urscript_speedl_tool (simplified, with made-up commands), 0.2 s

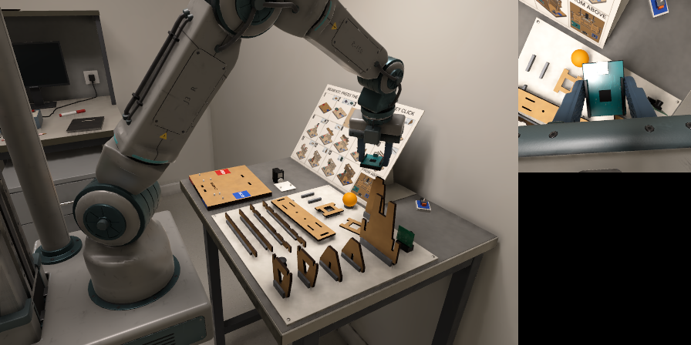R 275 325 760, 16 95 28, 87 0 -49, 47. Base. Camera 1370, 0 43 90, 100 1 0

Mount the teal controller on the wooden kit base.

speedl(in_tool([-0.041, -0.238, 0.015, 0.12, 0.03, -0.39]), a=5)
rq_move(169)
set_base([0.000, 0.000, 0.00])
